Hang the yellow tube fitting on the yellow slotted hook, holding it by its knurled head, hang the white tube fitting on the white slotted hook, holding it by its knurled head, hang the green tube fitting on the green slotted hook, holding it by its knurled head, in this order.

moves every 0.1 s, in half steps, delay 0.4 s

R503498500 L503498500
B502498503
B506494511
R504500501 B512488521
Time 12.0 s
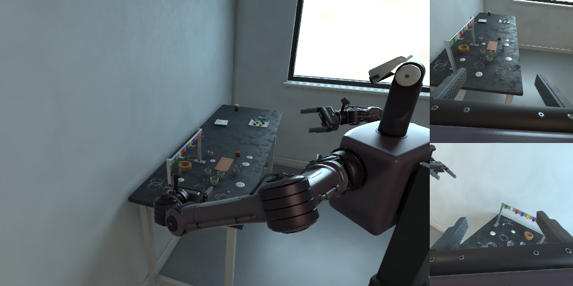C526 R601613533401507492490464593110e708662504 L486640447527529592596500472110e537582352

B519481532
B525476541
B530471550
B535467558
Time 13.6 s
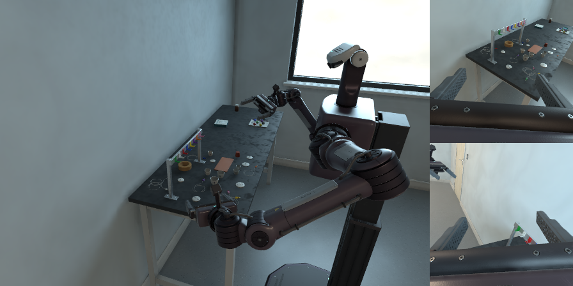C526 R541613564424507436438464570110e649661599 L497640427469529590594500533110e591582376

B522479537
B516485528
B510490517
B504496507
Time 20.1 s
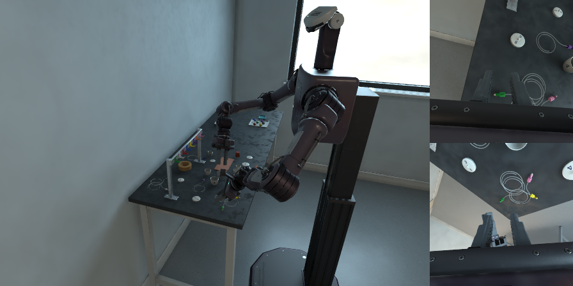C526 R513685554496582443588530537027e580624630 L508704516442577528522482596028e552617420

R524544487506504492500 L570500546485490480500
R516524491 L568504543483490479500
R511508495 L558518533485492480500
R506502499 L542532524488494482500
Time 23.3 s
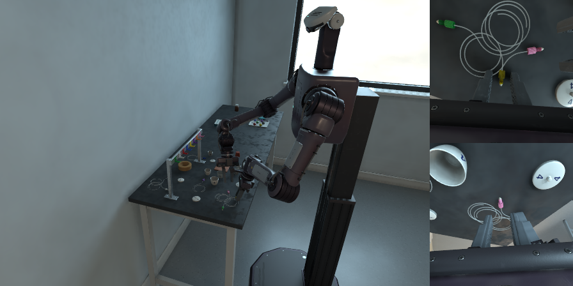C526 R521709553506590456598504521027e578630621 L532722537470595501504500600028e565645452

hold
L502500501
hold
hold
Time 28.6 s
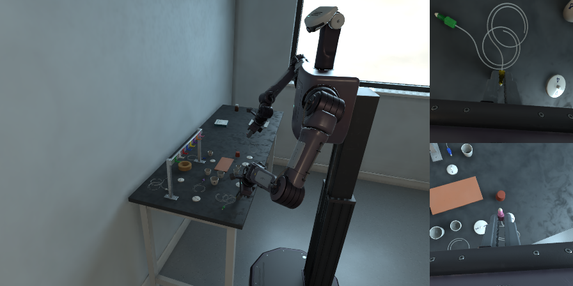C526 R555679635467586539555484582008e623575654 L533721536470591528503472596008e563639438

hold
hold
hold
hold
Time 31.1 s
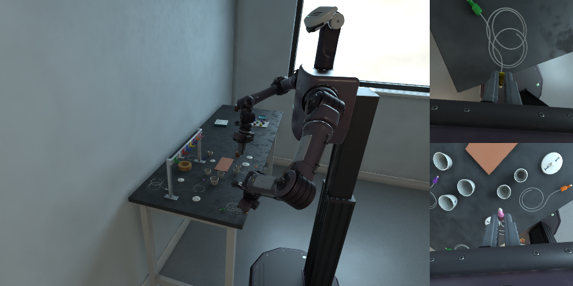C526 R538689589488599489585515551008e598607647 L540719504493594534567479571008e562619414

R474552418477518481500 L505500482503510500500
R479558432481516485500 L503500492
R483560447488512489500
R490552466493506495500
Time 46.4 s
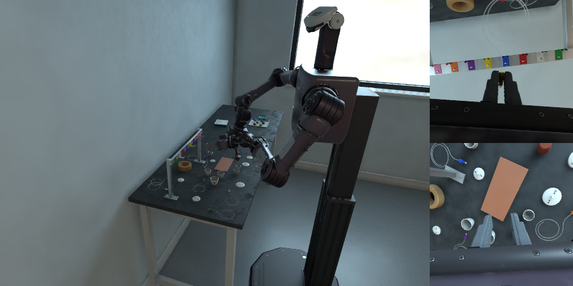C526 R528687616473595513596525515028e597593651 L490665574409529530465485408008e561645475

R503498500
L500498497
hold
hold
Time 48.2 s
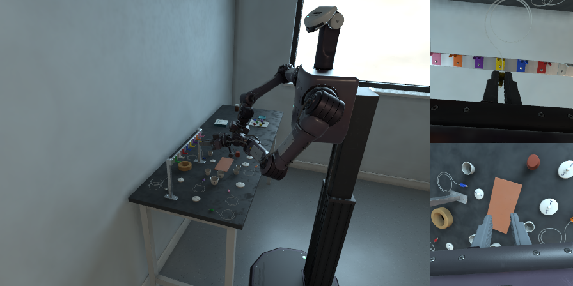C526 R530686624470594516595530502028e606589654 L483666582409526532467500406008e562644485

L466506510e469478520
L464502509e475480519
L471500507
L482498505
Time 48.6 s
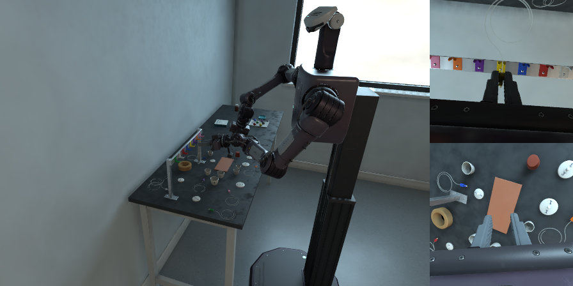C526 R530686624470594516595530502028e606589654 L481668584409526531467500405008e562643487

L490498503e489488509
L496502499e487488505
L498506496e490492503
hold
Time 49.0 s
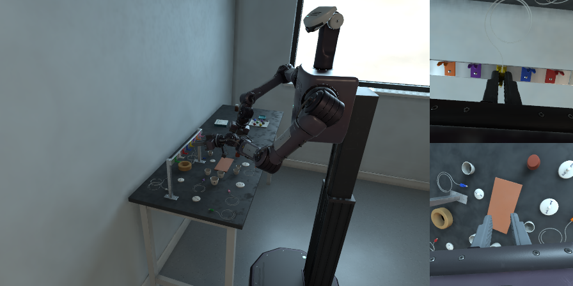C526 R530686624470594516595530502028e606589653 L474669586409527531468500405008e557639491

hold
hold
hold
hold
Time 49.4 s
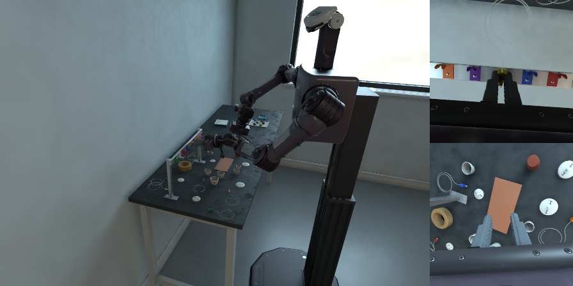C526 R530686624470594516595530502028e606588654 L472670587409526531467500405008e555638492

L502498497500500500520
hold
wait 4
L507496497
L516496494
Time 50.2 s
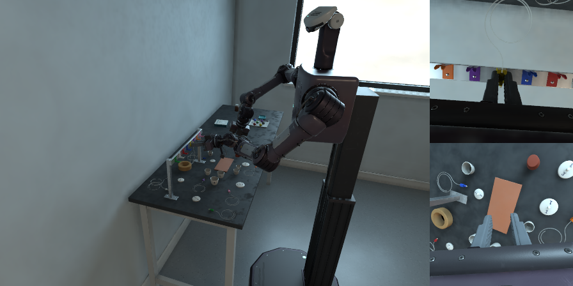C526 R530686624470594516595530502028e606589654 L473670586409527531467500405014e555638492

L531494487
L547488482
L556488473497502500500
L555490463493506503500
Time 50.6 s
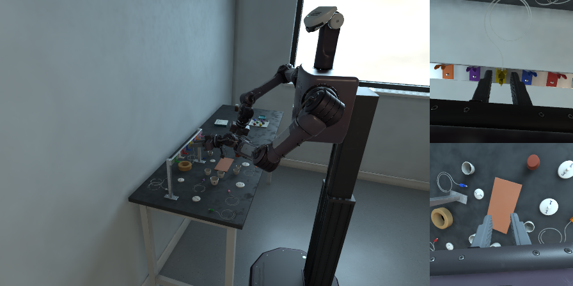C526 R530686624470594516595530502028e606589654 L473670586409527531467500405028e555638491

L539492451483512507500e484504435
L515496440472522512500
L495496433462528515500
L488496430457530516500
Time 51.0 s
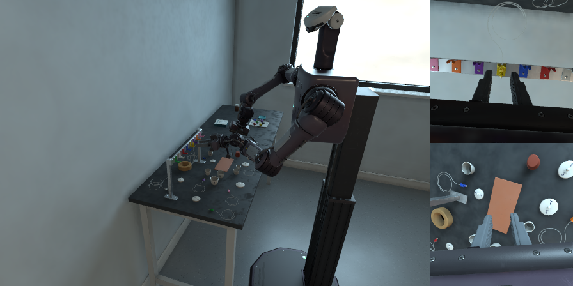C526 R530686624470594516595530502028e606589654 L482668583409527532466499406028e557641486

R497496490499502502500 L489494432456532518500
R488496479493506503500 L495494433452536520500e465448397
R471496461487508505500 L501496432449536521500e468438402
R452494440480512508500 L503498429449536521500
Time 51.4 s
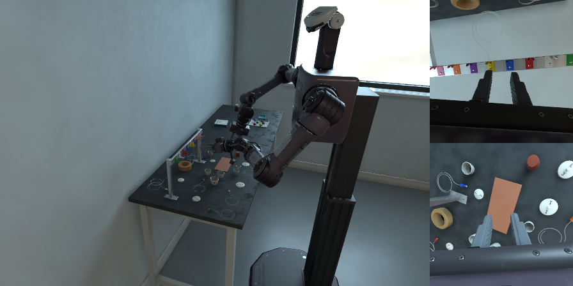C526 R530686624470594516595530502028e606589654 L486668571413527540454478414028e552640467

R442490423474516509500 L508500430449536521500
R439486416473516508500 L509504431447536519500
R442480415471516507500 L513508433447536519500
R444476417472516505500 L513512433447536519500
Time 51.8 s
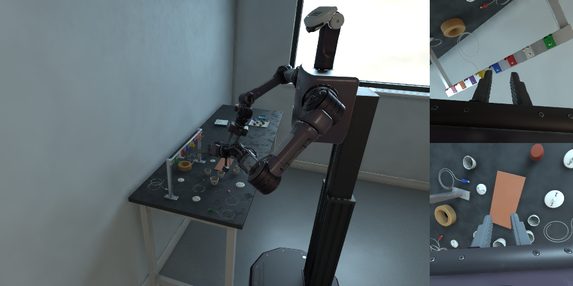C526 R526686619469594512595532497028e604590653 L485667556420532551441443443028e545629445

R445474415475514504500 L513518433449536518500
R448470415476512503500 L511522432448536515500e504442456
R449466416476512500500 L508526430449536513500e504444463
R452464415476514500500 L503528426450536512500
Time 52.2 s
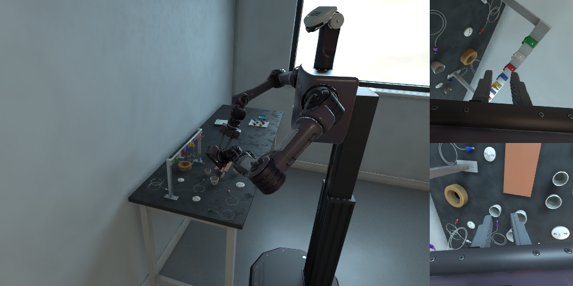C526 R513683602464593497591535479028e594596650 L487668541429542557442420488028e544616427

R455462415477514498500 L502532423453534508500
R456458416478512497500 L501534422454534507500
R460454418481512496500 L497536420453534504500
R463452420482512495500 L492538417454534502500
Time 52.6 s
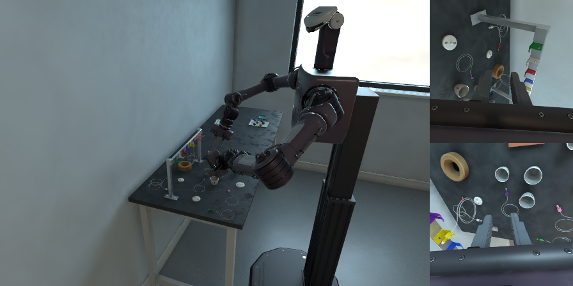C526 R501677584461591483588530463028e583600645 L489673526439556556456417535028e545603417

R465450422483512493500e438496452 L487538413457532499500
R466448423486514492500e438490449 L486534412459532496500e490476503
R470448428489514492500 L484532408459532493500
R476452440490512493500 L482528407461530490500
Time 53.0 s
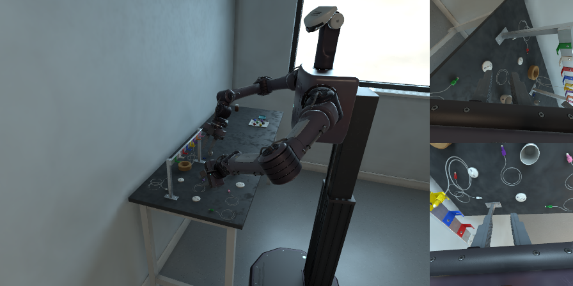C526 R490668565461588472584521450028e571604637 L488681509449572547475435572028e548596412

R484462457493508495500 L484526408463528486500
R493476475498506496500 L481518409465528483500
R498486489498504499500 L482512414470526479500
R501494498 L482506421474522477500
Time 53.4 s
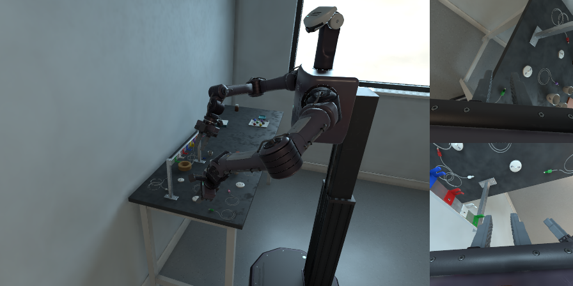C526 R482657548463587466579510440028e558602626 L484689489461586533495462592028e547591411

L484500433480520476500
L486490444484516474500e459486545
L490484454488512475500e457488548
L492480465492510477500e461492549
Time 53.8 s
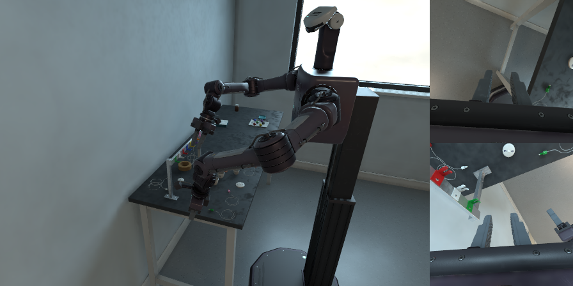C526 R479652541464587465576506436028e553601620 L480694469478596517512486598028e543588414

L496478478495508479500
L498476489500506483500
L501480496499504487500
L503486500500502493500
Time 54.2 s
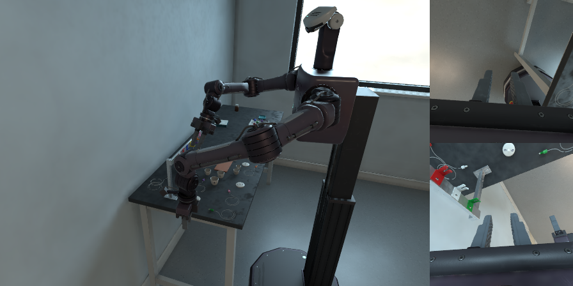C526 R479652541464587465576506436028e553601620 L476693455498600506523494597028e536585421

L503492502501500496500
L503496500
R502498501
hold
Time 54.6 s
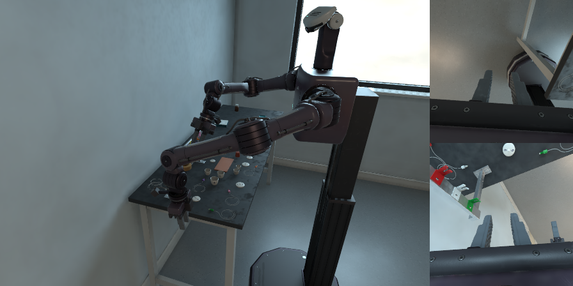C526 R479651541464586465576506436028e553601620 L475688452512599505527492596028e530584429

hold
hold
hold
R504498505 L505496506
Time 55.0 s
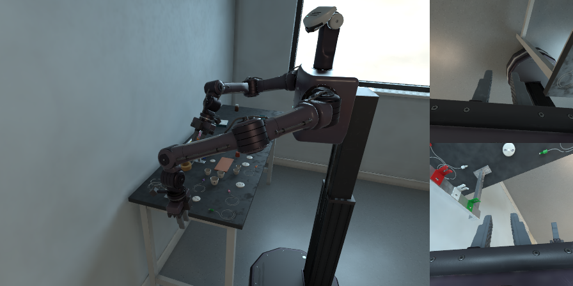C526 R479651541464587465576506436028e553601620 L475688452514599505527491596028e530584430

R504498508
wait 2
L503498502
hold
B502499499
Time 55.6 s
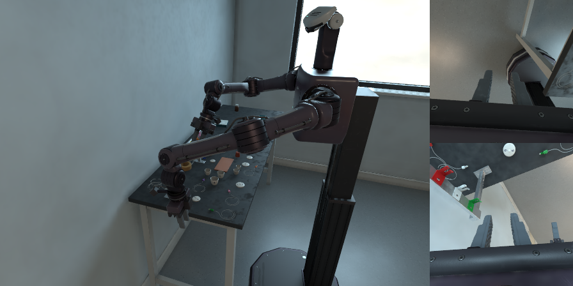C526 R479651542464586465576506436028e554601621 L475687452514599505527491596028e530584430

B507495498
B514489497
B521484495
B528480493
B533475492
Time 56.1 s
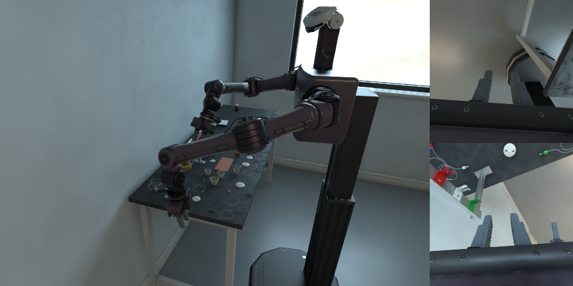C526 R479651542464587465576506436028e553601621 L475687453514599505527491596028e529584430

B537472491
B540470490
R506496499500500500500 B542469490
B543468490
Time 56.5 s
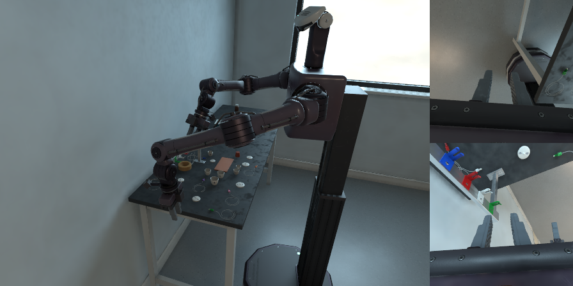C526 R471651554463586466575506434028e548601630 L465687465514599505529491595028e520584440

B543468489
B541469490
B538471491
B535474491
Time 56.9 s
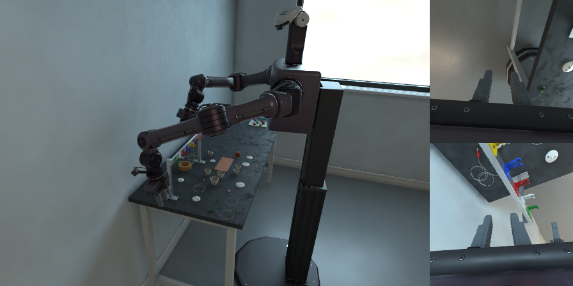C526 R456651575462587467573506432028e536601648 L448687486514599504532491595028e503584458

B530478492
B524482494
R505498496 B517487496
B510492498
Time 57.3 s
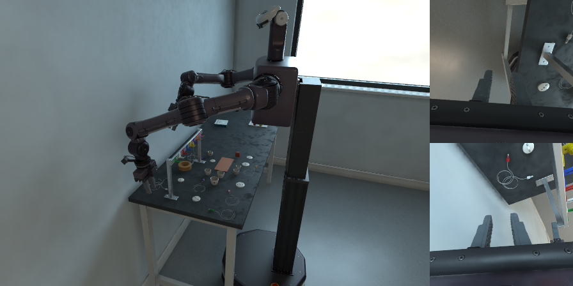C526 R442652596462587468571506430028e524600667 L431688507514599504534492594028e486584478

hold
hold
hold
hold
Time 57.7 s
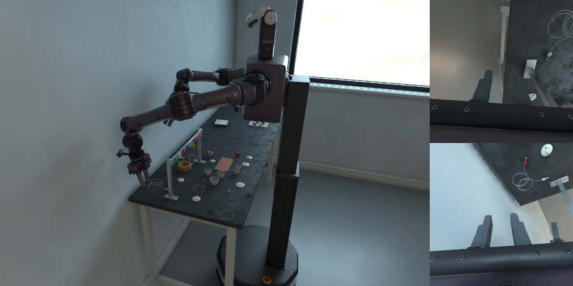C526 R435652608461587469570505429028e517600678 L423687519514599503536492593028e475584490

hold
hold
hold
hold
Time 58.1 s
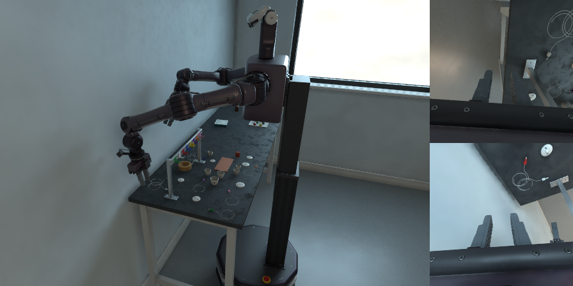C526 R436651607461587469570506429028e517601679 L423687519514599504536491593028e475584491

hold
hold
R503506500 L505500506
R501516496 L506504512
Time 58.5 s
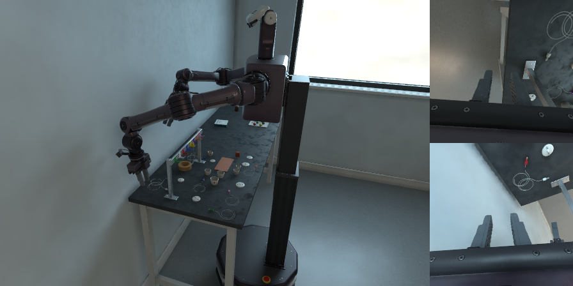C526 R435652608461587469570506429028e517601679 L422688519514599503536492593028e475584492

R500530490 L510512521
R500542486500500497500 L513518531
R503558478498500496500 L517524539
R503572471498500496500 L518528547
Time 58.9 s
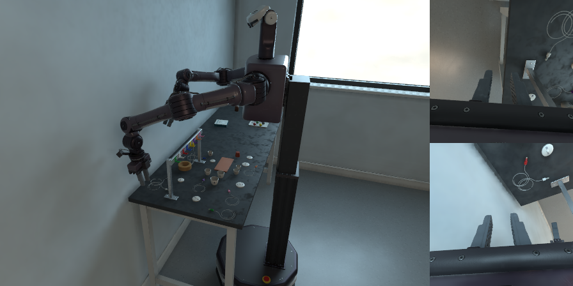C526 R435653607461587469570506429028e517601679 L423688520514599504536491593028e475584491

R506582467498500496500 L522530552498502499500
R508586464498500496500 L525532554498504496500
R510586465498500496500 L528534554498506496500
R508584464 L529534552496508495500
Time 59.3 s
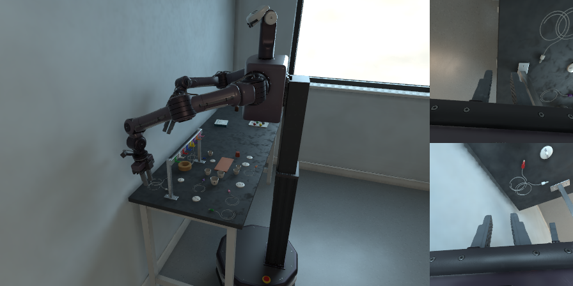C526 R435664603463587468570503429028e516605676 L425693527514599504536492593028e474586494

R508586464500500497500 L531532551497508493500
R510582465498500496500e490524454 L529530549497508493500
R510574468498500496500 L529528542496508495500
R509564472498500496500 L525522537496508495500
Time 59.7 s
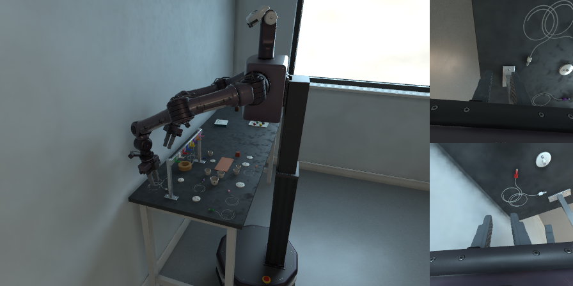C526 R436683595466588467570500429028e515613669 L430700538517599501539492592028e472591501

R512554476498500496500 L524518529497508493500
R508542481498500496500 L520512521497508493500
R509530487498500496500 L515508513497506493500
R506518492 L511504508498506496500
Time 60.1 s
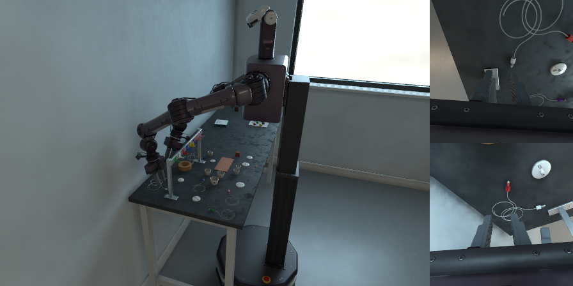C526 R437701587469589466570497429028e514619660 L436707548522598498544492589028e470596512

R505508496498500499500 L507500505
hold
R504498501
hold
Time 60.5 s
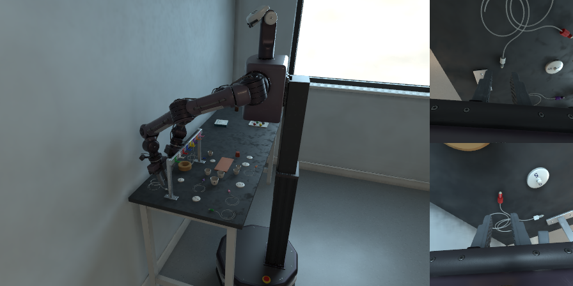C526 R438710583472589465570494429028e514622653 L439711552527596494549491587028e470600521

hold
hold
hold
hold
L504498498
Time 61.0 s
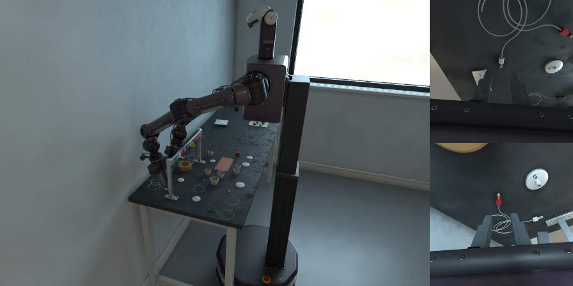C526 R439711583472589464570493429028e514623652 L439711553527596494550492586028e471600522

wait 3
R503510502 L506508502
R500522503500498500500 L506522502501498498500
R500532500 L509532501
R497534498 L509536501
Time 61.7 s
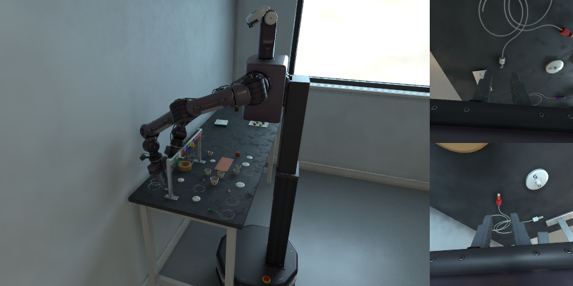C526 R439711583472589464570493429028e514623652 L439711553527596494550492586028e471600522

R498528496 L510530500
R497520493502500501500 L513522499
R501514496 L510514500
R502506497500500500500 L508508499
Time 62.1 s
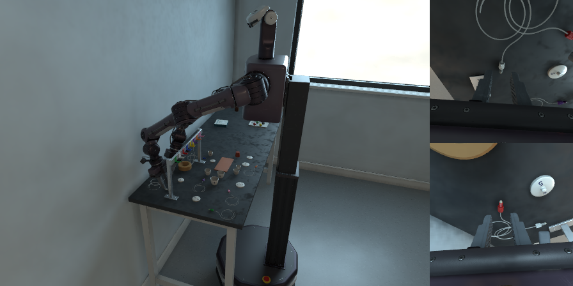C526 R438716583473589464571493430028e514624649 L440716553528596495549491587028e472603525

R502502501 L506502499
hold
hold
R502498501500500500472 L504500501500500500472
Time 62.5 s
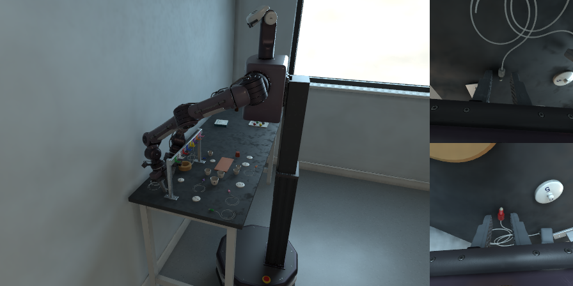C526 R437721581473589464571493430028e513625643 L441721553528596495549491587028e473607528

hold
hold
hold
hold
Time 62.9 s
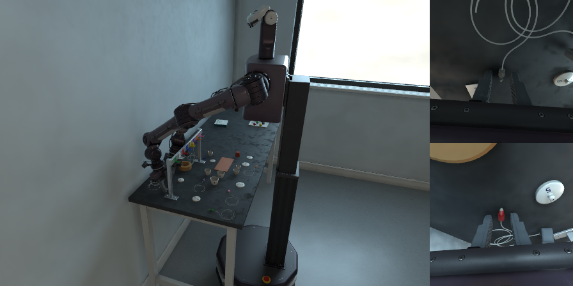C526 R437721581473589464571493430028e513625642 L441722553528596495549491587028e474608528

hold
hold
hold
hold
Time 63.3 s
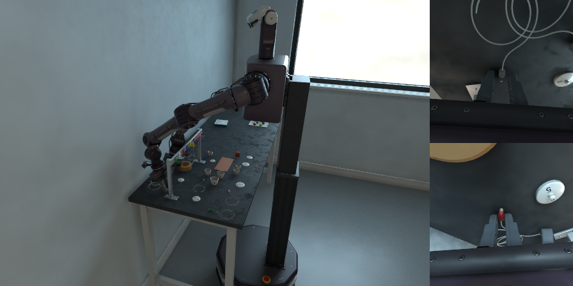C526 R437721581473589464571493430009e513625642 L441722552528596494549491587014e474608528

hold
L504488501
L498478499500496500500
L491466491500488500500
L490462486500482500500
L490464476500480500500
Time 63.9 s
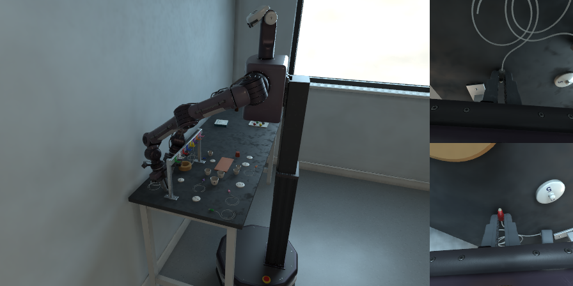C526 R437721581473589464571493430008e513625642 L441722552527596494549491587008e474608528

L490472469500484500500
L490476459498492499500
L487474452
L484470443
